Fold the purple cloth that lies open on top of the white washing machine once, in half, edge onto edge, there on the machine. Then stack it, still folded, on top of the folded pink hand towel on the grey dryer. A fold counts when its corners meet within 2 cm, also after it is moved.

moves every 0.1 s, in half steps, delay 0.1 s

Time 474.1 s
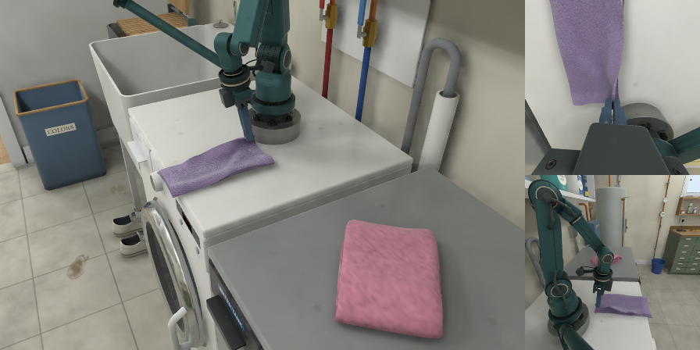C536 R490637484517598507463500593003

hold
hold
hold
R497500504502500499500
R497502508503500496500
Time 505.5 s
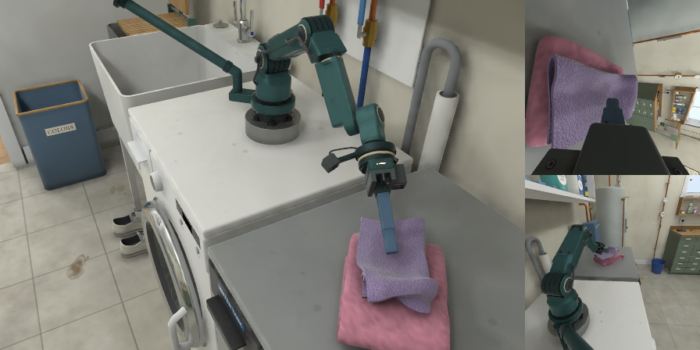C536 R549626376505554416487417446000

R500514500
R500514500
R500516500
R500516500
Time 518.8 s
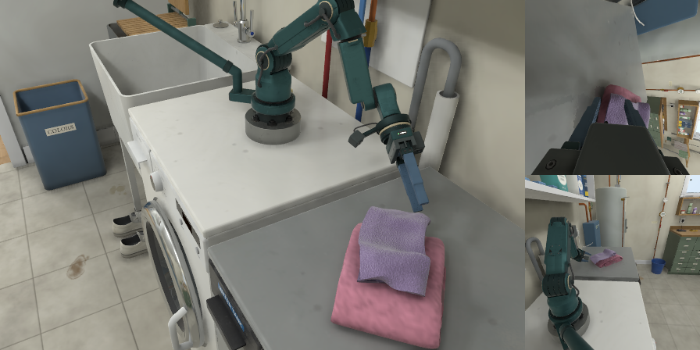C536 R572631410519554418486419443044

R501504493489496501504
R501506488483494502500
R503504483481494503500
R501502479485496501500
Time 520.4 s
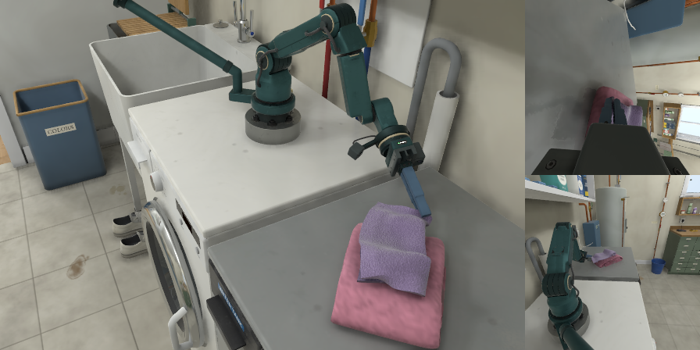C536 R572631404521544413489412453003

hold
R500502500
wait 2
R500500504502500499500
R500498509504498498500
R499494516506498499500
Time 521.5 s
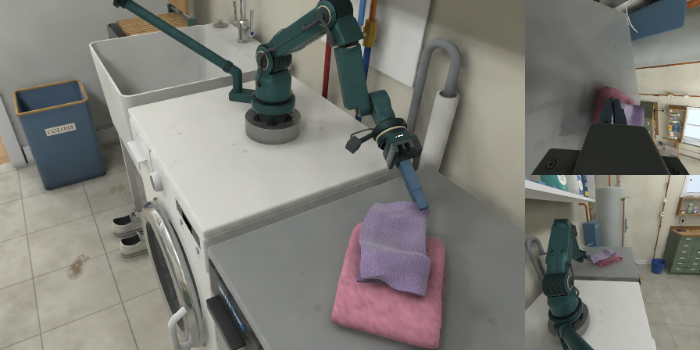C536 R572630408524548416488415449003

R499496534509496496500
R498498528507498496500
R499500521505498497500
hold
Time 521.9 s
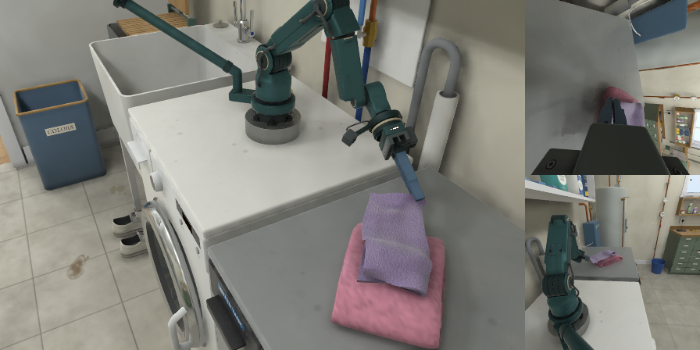C536 R571629414527551418487418444003

hold
hold
hold
hold
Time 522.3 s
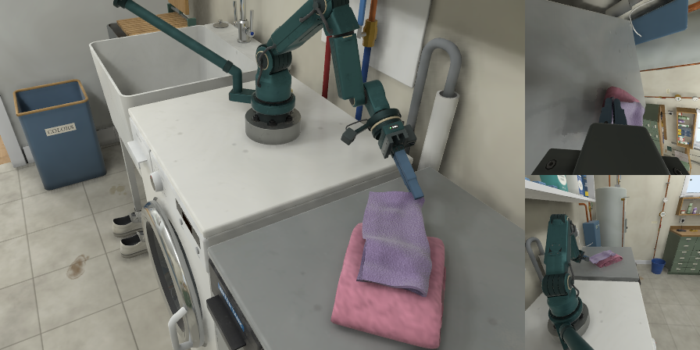C536 R571629414527552419487418444003

hold
R500500500500500500537
hold
hold
hold
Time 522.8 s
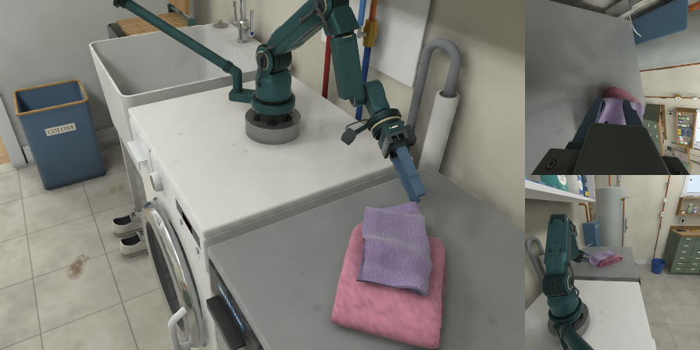C536 R571629414527552419487418444040

R500500500500500500505
R498502501
R496504502498502501506
R490508503497506504500
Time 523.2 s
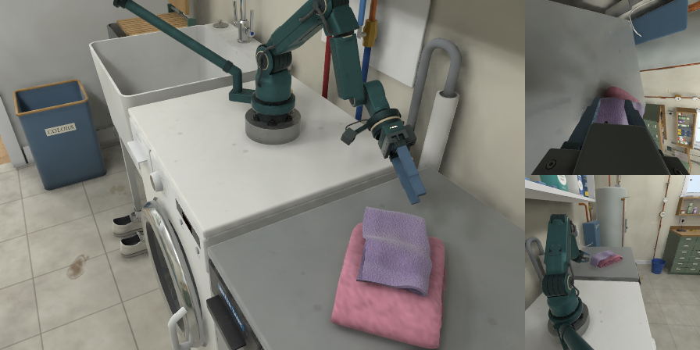C536 R571629414527551419487418444051

R486512503496508506500
R479512502496510506500
R474510502495510507500
R474506502496510506500
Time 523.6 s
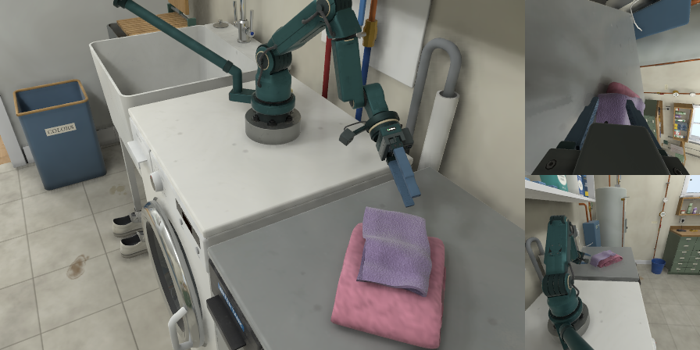C536 R569631415522551417487417446051

R480504501496508506500
R489502501
R496502500
hold
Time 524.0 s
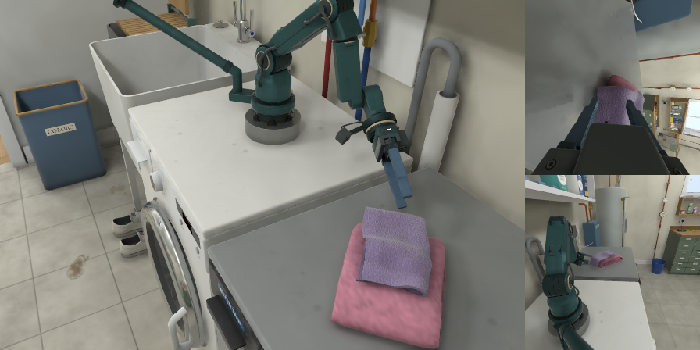C536 R566632415517549415487415448051

hold
hold
R495500503498500501504
R488498504492500502513
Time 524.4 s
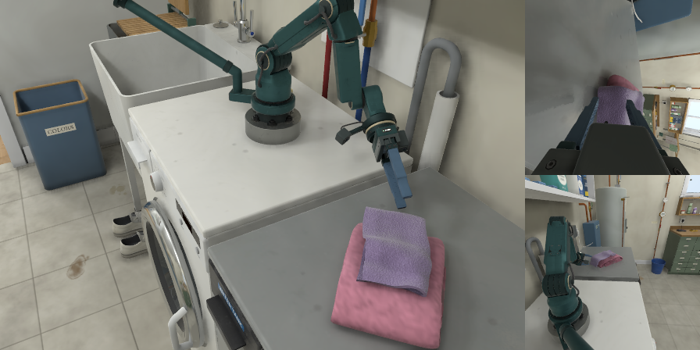C536 R565632415517549415488415449055

R477500507486500503500
R470500511480500505505
R463502511478500506500
R465502511480500505500
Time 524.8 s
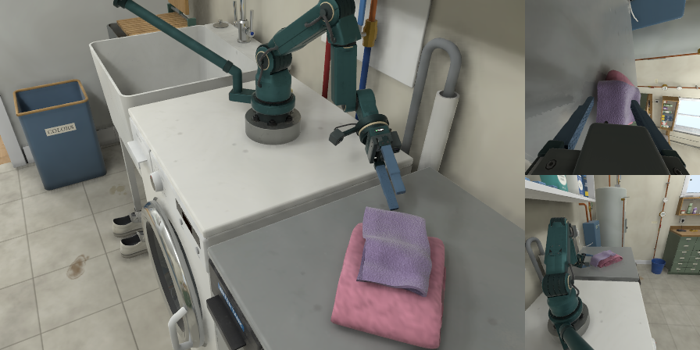C536 R562632416516542411489411456069

R469504504486500503500
R474506502492500502500
R477508498
R480508496
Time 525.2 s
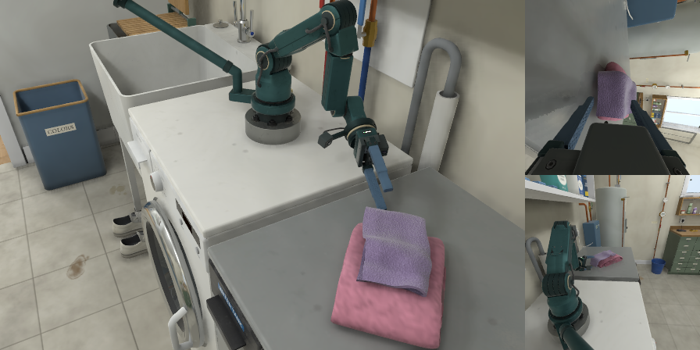C536 R556633417515535408491407463069

R484506495
R489506496
hold
R497502499
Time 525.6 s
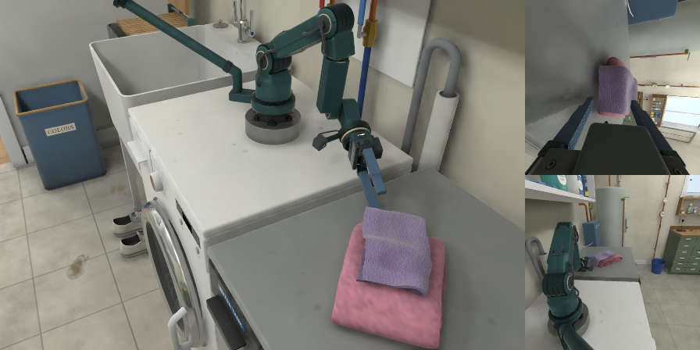C536 R554634416515535408491407463069

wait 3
R498500496
R497500490
R494500483
R493500477
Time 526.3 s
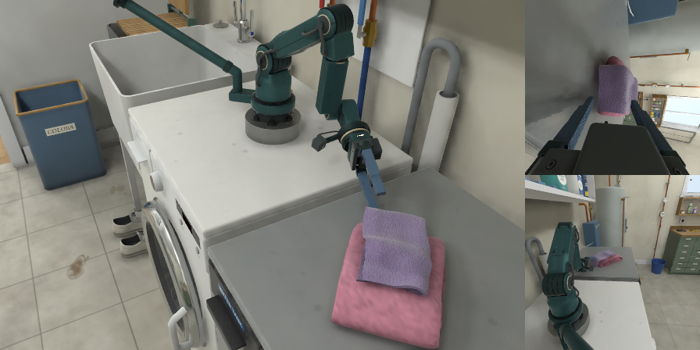C536 R553634416515535408491407463069

R495498476
R499496476498502501497
R508492480
R516488483500500500496
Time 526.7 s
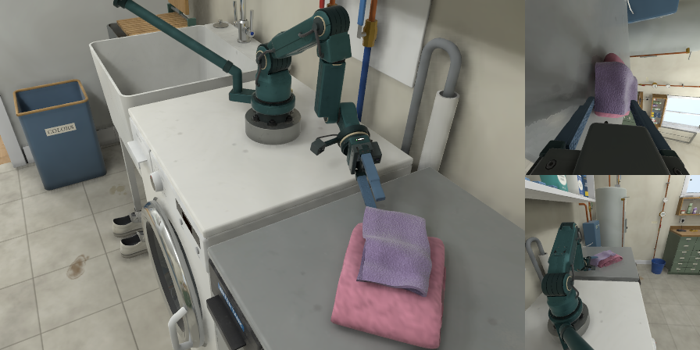C536 R552634412515535408491407463066

R522486485
R524484486500500500494
R525484488500500500500
R526484489500500500493
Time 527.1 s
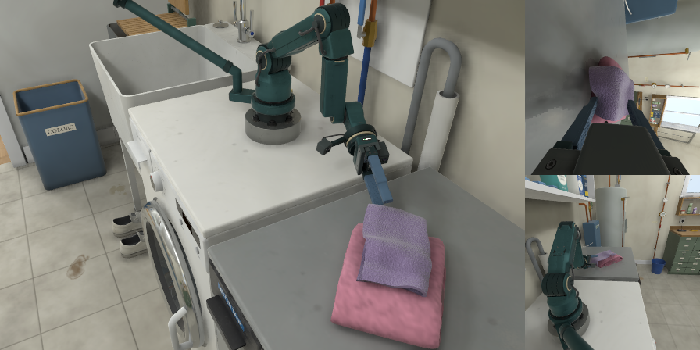C536 R555631409515535407491407463056

R527486491
R527486491500500500497
R523488493
R516492492
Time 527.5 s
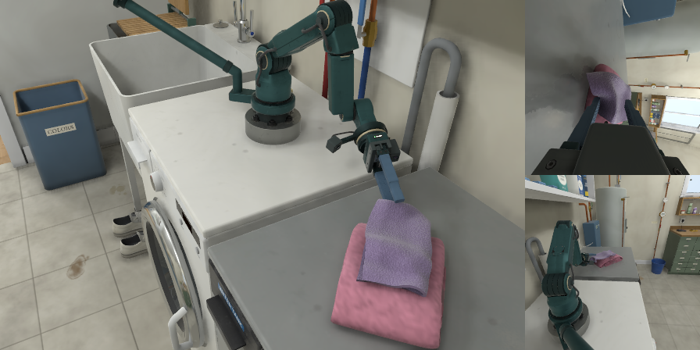C536 R560629407514535408491407463046

R511494495
hold
hold
R500500500
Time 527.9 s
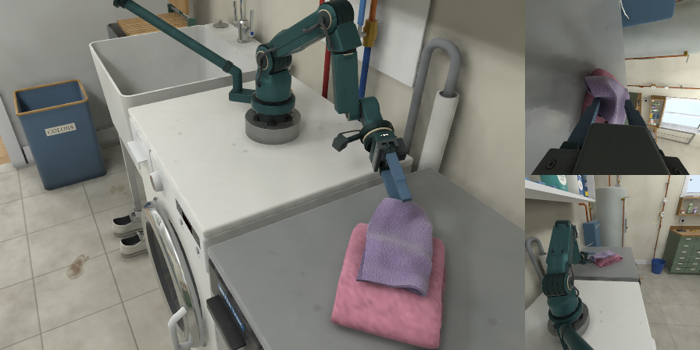C536 R562628406514535408491407463046

hold
R498500501500500500503
R496500504
R489500510499500498507
R484500517
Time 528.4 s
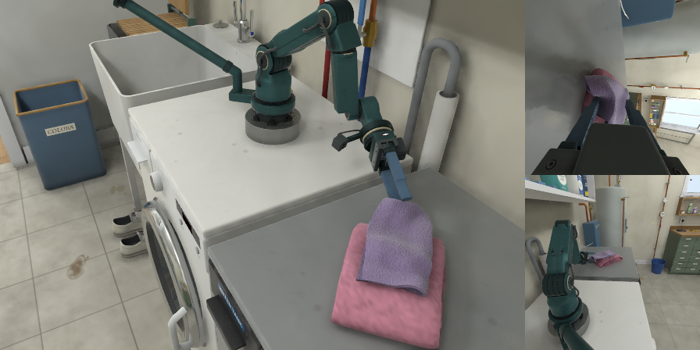C536 R562628407514535408491407463056

R478500522500498500508
R476502523496498502500
R474506524494498501510
R476510523489496501500
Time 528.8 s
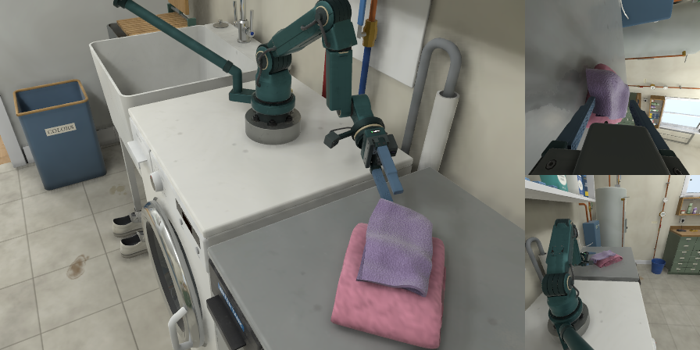C536 R558628410515534407492407464074

R480514523487496502505
R486514522485494501500
R496514524483494502500
R503514525483492502500
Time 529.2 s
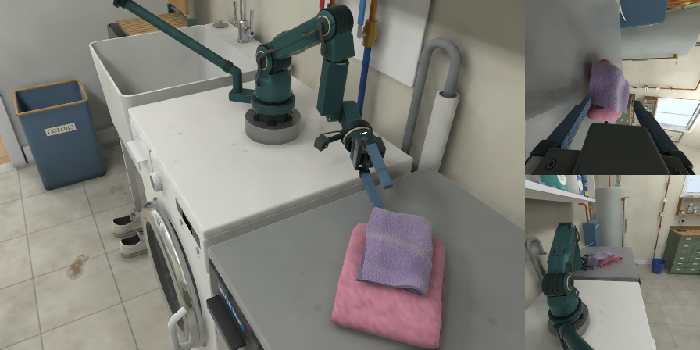C536 R555630414518527405493404472079

R510512524481492503500
R508510521484494503500
R508506516487494502500
R505504511
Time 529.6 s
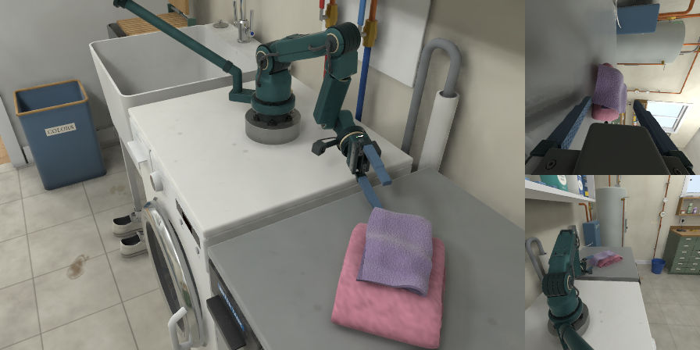C536 R556632418522517404496402481079

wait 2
R500500500
hold
R502500499
R507500496498500501500
R513502491
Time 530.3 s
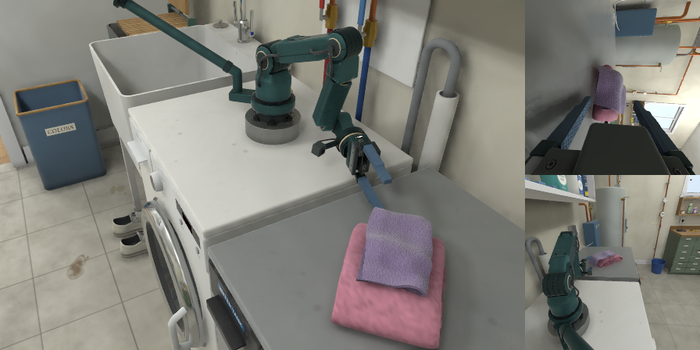C536 R557632419523515404496402483079

R522504487496500502500
R529504481496498502500
R530502479495498503500
R526502476
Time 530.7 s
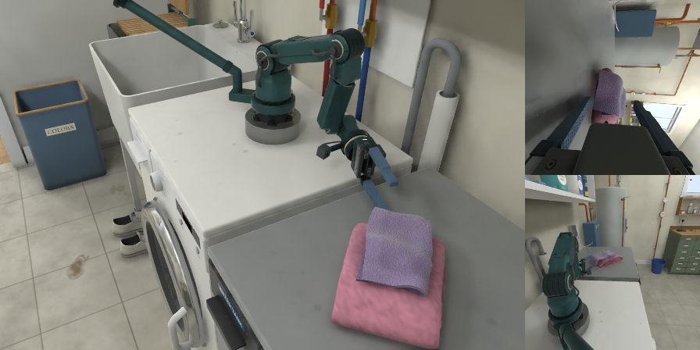C536 R560633417523514404497401485079

R519502475
R514502473
R510500471
R508500471
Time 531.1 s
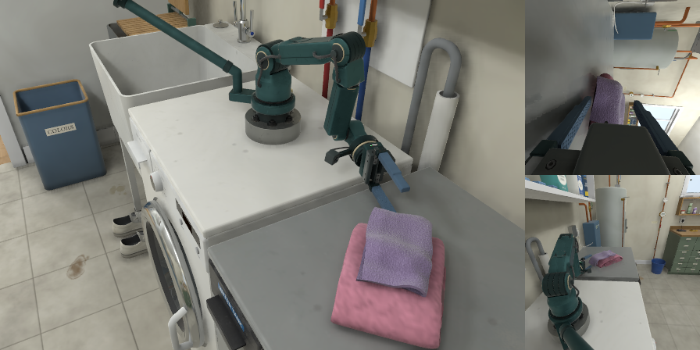C536 R564633412523512404497401487079

R508500471
R507500474
R506500477
R505500482
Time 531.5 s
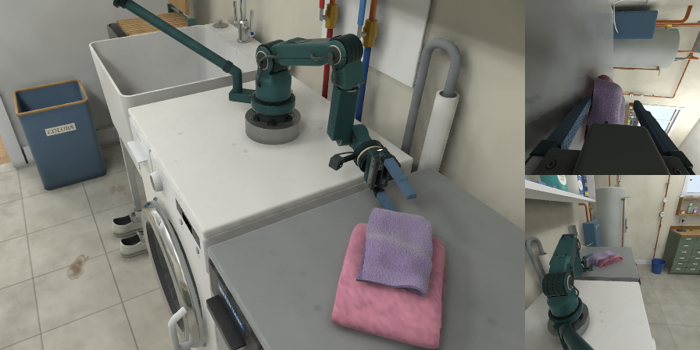C536 R565633408523512404497401487079

R504500489
hold
hold
hold
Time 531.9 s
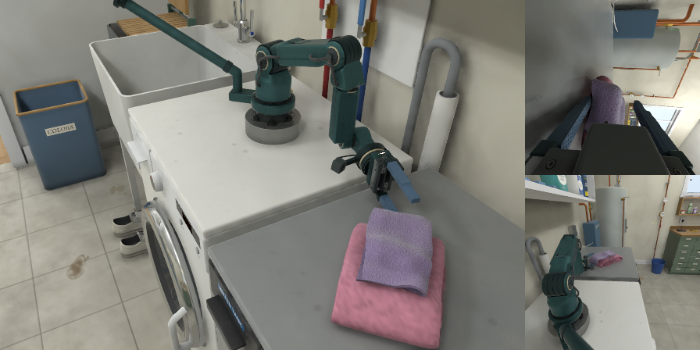C536 R566633405523513404497401486079

R500494500499500498500
R500490500
R500480500
R500476500
R499472498504500498500
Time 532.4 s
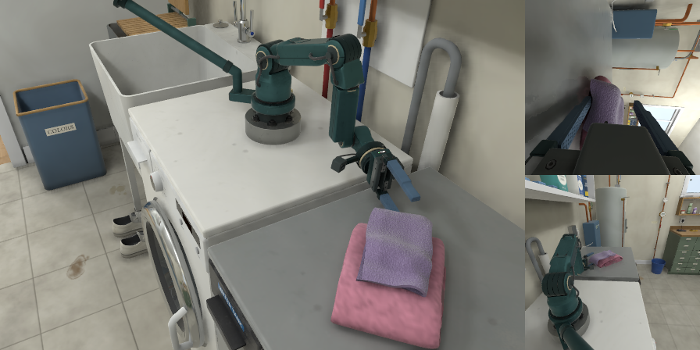C536 R566632405523512404497401487079

R498474496508500498497
R499474494516502497500
R498478492524504495500
R497480490530506494497
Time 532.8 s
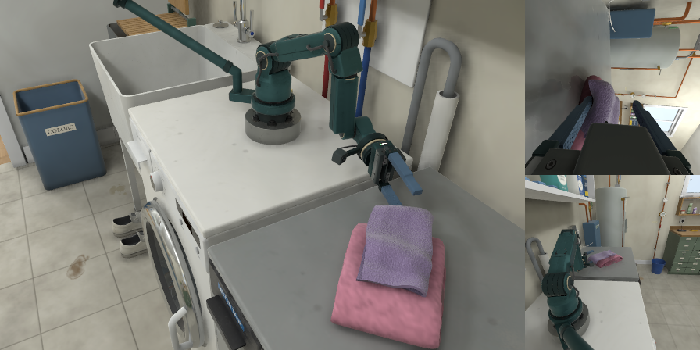C536 R566626405523517404495402481076

R497480490530506494496
R498482492527506496500
R500486496521504497500
R499492498513502498500
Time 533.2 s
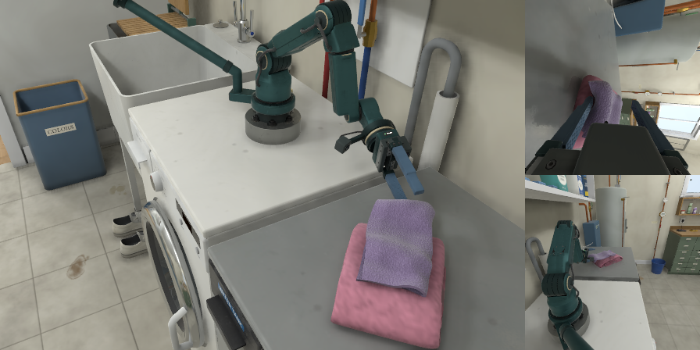C536 R565624403521532407491406466072

hold
hold
hold
R501500502494500501500
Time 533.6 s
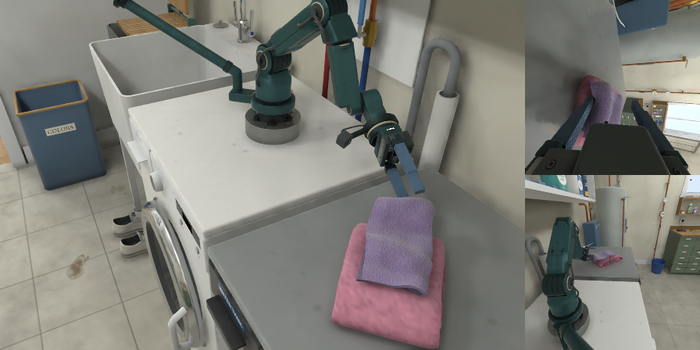C536 R565623403520537409490408461072

R502498504486498503500
R504496507474496506500
R503494510466496508500
R503492510461496508500
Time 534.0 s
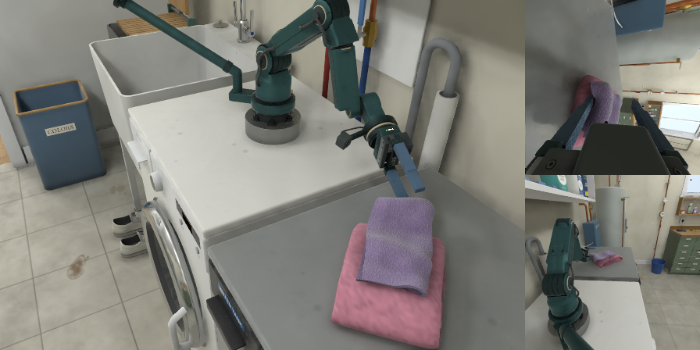C536 R565622404521530407492406467072

R501490511460496509500
R503488510460496509500
R503488510460496509500
R502488508466496508500
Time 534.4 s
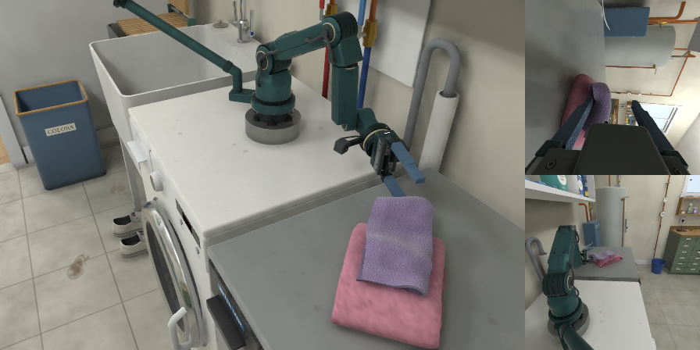C536 R566620406522507403498400493072

R501490506474498506500
R500494504484500503500
R501498502492500502500
hold
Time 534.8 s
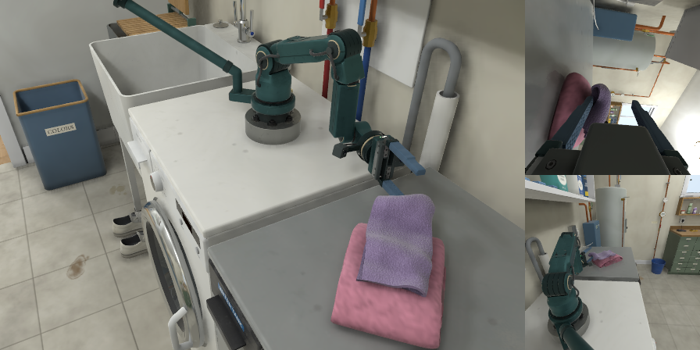C536 R566619407523493403502400508072

hold
hold
R497500495506500499500
R497500490514502497500
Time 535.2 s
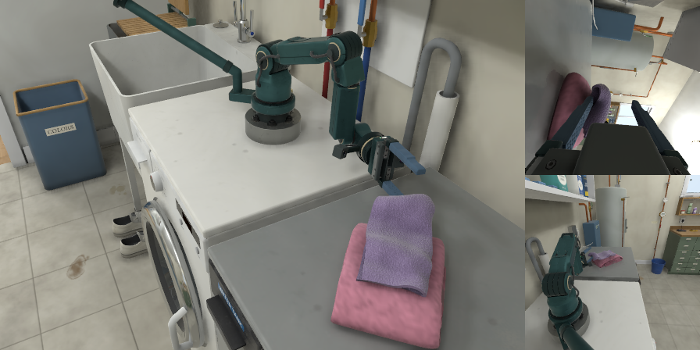C536 R566619407524493403502400508072

R494500483526504494500
R494502478534504492500
R490502476540504491500
R492502475540504491500
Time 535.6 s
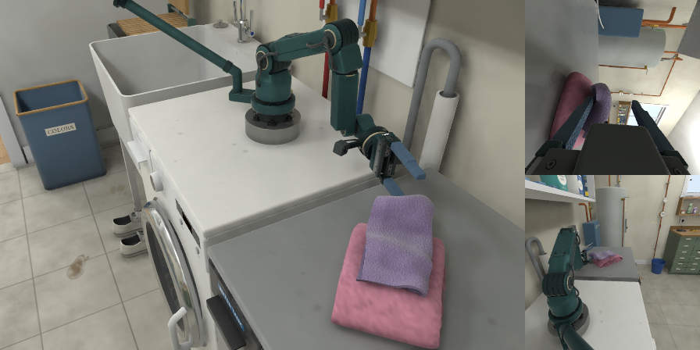C536 R565619404522506403498400493072

R491504478540506491500
R494504478541506493500
R493506481541506493500
R493506481541506493500
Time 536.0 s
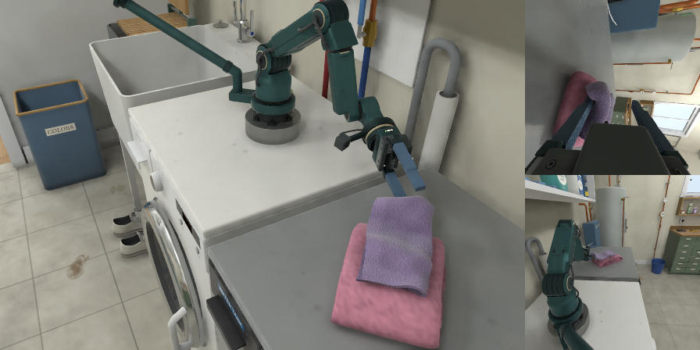C536 R564620399519532407492406466072

R494508483541506493500
R494508483541506493500
R496506487535504494500
R497504490527504496500
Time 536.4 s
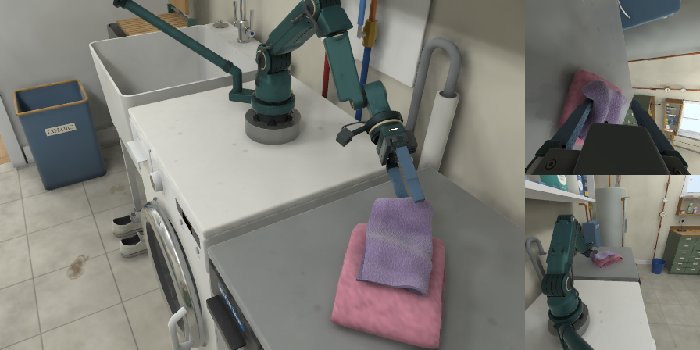C536 R563621396518550415488416448072

R500502496516502497500
hold
hold
hold
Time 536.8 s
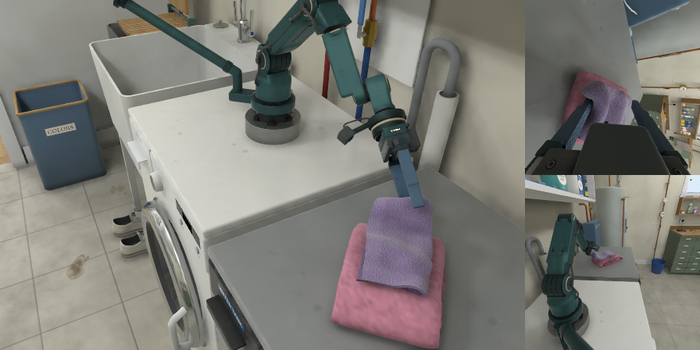C536 R563621396518558420485421440072

R501506502500500500494
R501510506500500500488
R503514510
R503514510500500500488
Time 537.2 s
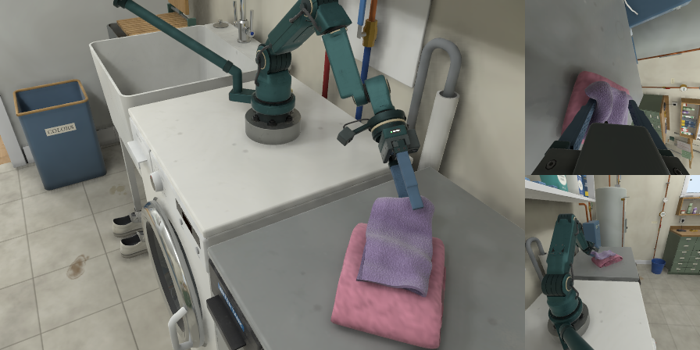C536 R563622396518558420485421440060

R503512510
R502512508500500500491
R502510508
R502510508500500500492
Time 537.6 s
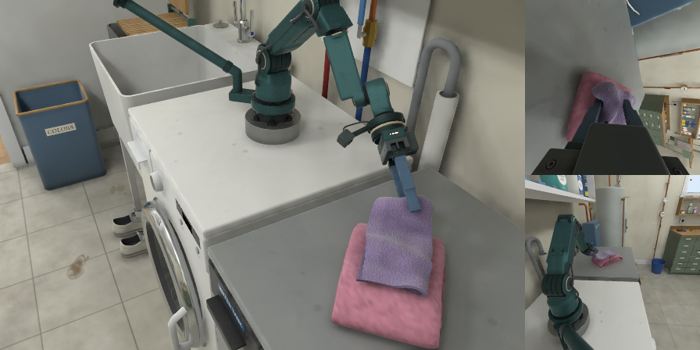C536 R563624398518557420485421440039

R502508508
R501508506501500502493
R501510506
R501510506500500500492
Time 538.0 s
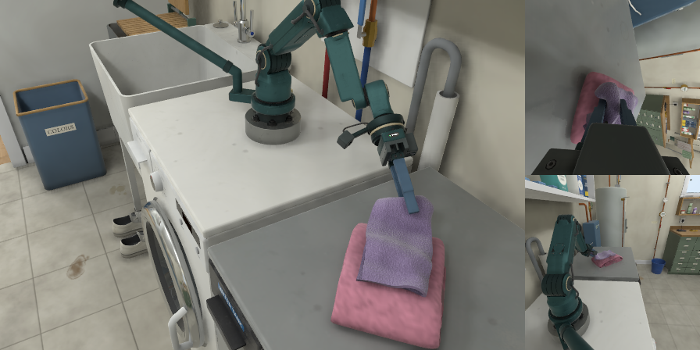C536 R563626399518558420486421440024

R501508506
R503506505
R502504504
hold
